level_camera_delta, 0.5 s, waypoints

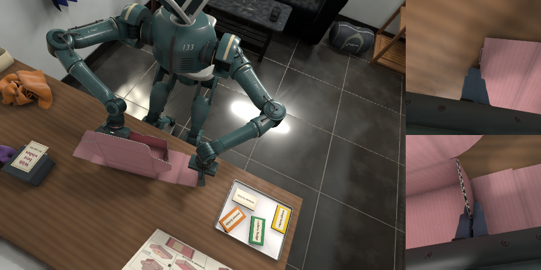R -276 948 428, -12 84 -52, -97 1 24, 3. L 97 962 347, 1 100 -2, -95 2 32, 0. Base. Camera 974, 10 87 49, 99 -11 0

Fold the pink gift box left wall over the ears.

R499516498499502501498 L491490506473498523501 B500500500
